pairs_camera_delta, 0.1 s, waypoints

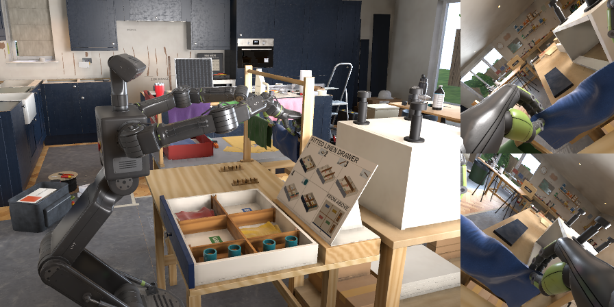R 283 -90 1748, 32 86 39, 87 -43 25, 0, tips 15 41 123, 23 54 125, 6 57 124, -10 43 56, -22 42 51. L 216 -145 1943, 33 88 35, -91 40 -12, 0, tips 15 -41 122, 24 -56 124, 6 -57 124, -10 -43 56, -22 -42 51. Base. Camera 717, 0 -96 -28

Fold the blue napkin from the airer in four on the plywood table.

R: rotation rx=-0.4 ry=-0.3 rz=+0.1 thumb thumb_x=+1 thumb_y=+12 thumb_z=-4 index index_x=-1 index_y=-6 index_z=-2 middle middle_x=-1 middle_y=-6 middle_z=-2 ring ring_x=+0 ring_y=+0 ring_z=+0 little little_x=+0 little_y=-1 little_z=+1 | L: rotation rx=-0.1 ry=+0.5 rz=+0.5 grip=+1 thumb thumb_x=+1 thumb_y=-11 thumb_z=-4 index index_x=-1 index_y=+5 index_z=-2 middle middle_x=+0 middle_y=+5 middle_z=-2 ring ring_x=+0 ring_y=+0 ring_z=+0 little little_x=+1 little_y=+1 little_z=+1 | base forward=+0 left=+0 turn_left=+0.0
